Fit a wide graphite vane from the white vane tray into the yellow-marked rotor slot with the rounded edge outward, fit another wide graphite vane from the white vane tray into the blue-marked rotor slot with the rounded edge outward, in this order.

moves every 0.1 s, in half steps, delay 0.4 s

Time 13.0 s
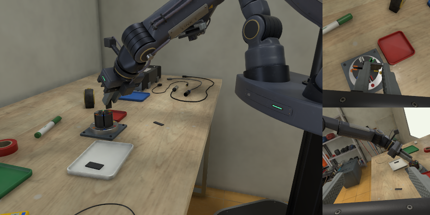C520 R523511496472507404409530529110e576439537 L463558423455576546571500570019e553468405

L501506497502500499500
L501508497
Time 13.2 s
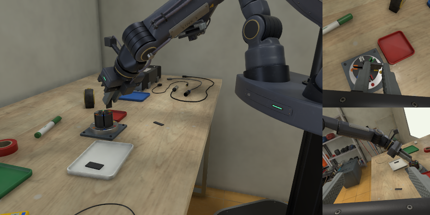C520 R523511496472507404409530529110e576439537 L464558423455576546571500570019e554467405

L501510497
L502508499
L502506499
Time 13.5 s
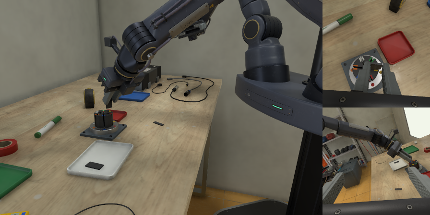C520 R523511496472507404409530529110e576439537 L463558423455576546571500570019e553468405

hold
L503502501
